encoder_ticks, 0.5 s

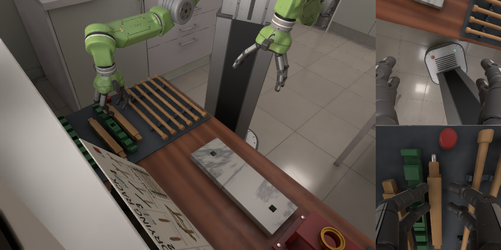R joints 22 -18 65 47 142 115 -32, 453 -350 46, 0 0 -100, -88 48 0, 27, tips 18 -22 147, 18 21 147, -18 21 147, -18 -21 147. L joints -19 -62 80 104 119 156 -152, 301 95 214, 6 -12 -99, -30 -95 10, 126, tips 18 74 147, 18 -74 147, -18 -74 147, -18 74 147. Torso joints 755. Base. Camera 999 81 652, -67 -19 -72, -33 94 5
2301,1842,2787,2585,3660,3361,1684,27,18,-22,147,18,21,147,-18,21,147,-18,-21,147,1829,1340,2957,3232,3407,3819,318,126,18,74,147,18,-74,147,-18,-74,147,-18,74,147,755,0,0,2048

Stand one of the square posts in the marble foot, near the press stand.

2301,1829,2777,2598,3669,3342,1694,27,18,-21,147,18,21,147,-18,21,147,-18,-21,147,1829,1339,2957,3233,3407,3819,318,126,18,74,147,18,-74,147,-18,-74,147,-18,74,147,755,0,0,2048
